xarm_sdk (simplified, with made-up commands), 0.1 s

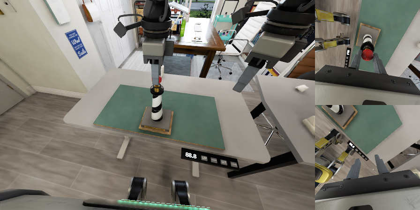R 371 -211 291, 1 0 -100, 80 -61 0, 43. L 413 29 269, 0 0 -100, 100 -8 0, 33. Base. Head 4 49. Camera 118 5 470, 65 4 -75, 7 -100 0
right.set_servo_cartesian([371.1, -211.4, 291.0, 179.8, -0.3, 52.7])
right.set_gripper_position(329)
left.set_servo_cartesian([412.8, 28.5, 269.2, -179.8, -0.1, 85.3])
left.set_gripper_position(257)
base.move(0.0, 0.0, 0.0)
head.move(3.9, 49.0)

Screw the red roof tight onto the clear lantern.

right.set_servo_cartesian([371.2, -211.4, 291.0, 179.7, -0.2, 52.7])
left.set_servo_cartesian([412.9, 27.5, 267.2, -179.8, -0.1, 85.3])
left.set_gripper_position(228)
base.move(-0.1, 0.0, 0.0)
head.move(4.0, 48.9)
